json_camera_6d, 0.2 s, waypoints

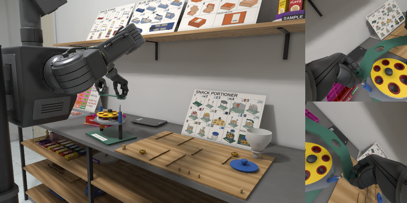R -166 -32 1182, 9 100 5, 75 -10 65, 12, tips 13 26 104, 20 50 105, 5 51 105, -9 36 47, -18 35 43. L -305 -58 1338, 13 99 0, -75 10 -65, 12, tips 12 -26 104, 20 -51 105, 5 -50 105, -8 -36 47, -18 -35 43. Base. Camera 420, 1 -99 -16
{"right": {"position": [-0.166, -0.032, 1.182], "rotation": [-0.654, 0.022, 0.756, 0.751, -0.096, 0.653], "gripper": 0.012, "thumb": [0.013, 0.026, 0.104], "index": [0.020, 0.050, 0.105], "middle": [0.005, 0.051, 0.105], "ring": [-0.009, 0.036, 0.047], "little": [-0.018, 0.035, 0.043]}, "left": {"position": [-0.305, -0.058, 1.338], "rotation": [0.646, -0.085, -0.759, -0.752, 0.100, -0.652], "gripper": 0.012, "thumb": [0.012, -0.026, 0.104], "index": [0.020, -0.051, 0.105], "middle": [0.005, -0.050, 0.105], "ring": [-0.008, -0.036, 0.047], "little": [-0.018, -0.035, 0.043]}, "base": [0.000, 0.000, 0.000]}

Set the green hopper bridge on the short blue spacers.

{"right": {"position": [-0.176, -0.013, 1.196], "rotation": [-0.656, 0.016, 0.755, 0.750, -0.102, 0.654], "gripper": 0.000, "thumb": [0.013, 0.039, 0.100], "index": [0.019, 0.044, 0.104], "middle": [0.005, 0.043, 0.101], "ring": [-0.009, 0.036, 0.047], "little": [-0.018, 0.035, 0.043]}, "left": {"position": [-0.316, -0.039, 1.352], "rotation": [0.649, -0.081, -0.757, -0.750, 0.100, -0.654], "gripper": 0.000, "thumb": [0.014, -0.039, 0.100], "index": [0.019, -0.044, 0.103], "middle": [0.005, -0.044, 0.102], "ring": [-0.009, -0.035, 0.047], "little": [-0.018, -0.035, 0.043]}, "base": [0.000, 0.000, 0.000]}
